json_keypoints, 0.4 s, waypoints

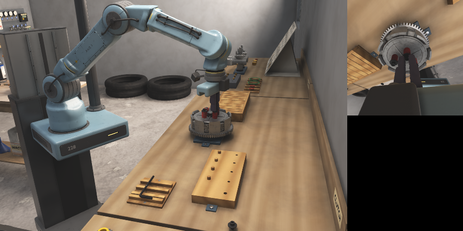R 621 289 114, 0 0 -100, 21 -98 0, 8. Base. Camera 1305 -438 460, -73 59 -35, 64 77 -5
{"arm": {"points": [620.6, 288.9, 233.7, 618.0, 302.8, 113.8, 623.8, 275.7, 113.7]}, "base": [0.0, 0.0, 0.000]}

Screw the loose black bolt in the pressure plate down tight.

{"arm": {"points": [624.7, 288.8, 231.7, 630.9, 296.9, 111.7, 618.3, 281.4, 111.6]}}
